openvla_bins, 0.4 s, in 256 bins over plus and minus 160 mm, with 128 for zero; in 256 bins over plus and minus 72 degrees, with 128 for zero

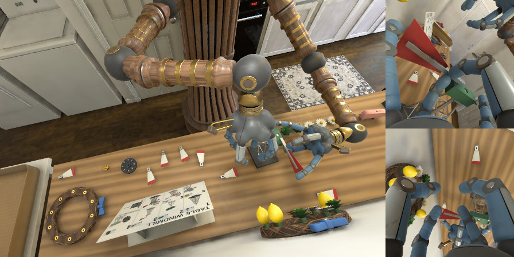R 188 77 586, 20 70 68, 56 -66 50, 56, tips 0 -38 179, 37 0 179, 0 37 178, -37 0 179. L 372 76 708, -98 21 -2, -8 -46 -88, 3, tips 0 11 162, 116 0 177, 0 -12 162, -115 0 177. Base. Camera 1754, -9 -46 -88

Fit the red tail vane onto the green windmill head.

128 128 128 128 128 128 73 128 128 128 128 128 128 128 128 128 128 128 128 128 128 128 128 128 128 12 128 136 133 129 128 128 128 116 134 128 128 128 128 128 128
